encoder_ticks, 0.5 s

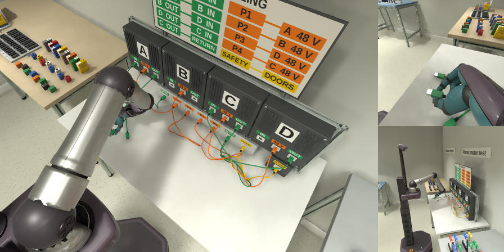R joints -18 76 7 71 -135 -62 87, 417 310 867, -57 -3 -82, -6 100 0, 5, tips 16 32 124, 16 59 126, 6 45 62, -10 42 56, -22 42 51. Torso joints 824. Base. Camera 153 -298 1760, 47 32 -83, 60 -80 3
1844,2918,2130,2853,510,1346,3038,5,16,32,124,16,59,126,6,45,62,-10,42,56,-22,42,51,824,0,0,2048

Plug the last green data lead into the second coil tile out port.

1956,2845,2156,3009,672,1498,3019,0,17,43,121,17,47,122,6,45,63,-10,42,56,-22,41,51,825,0,0,2048
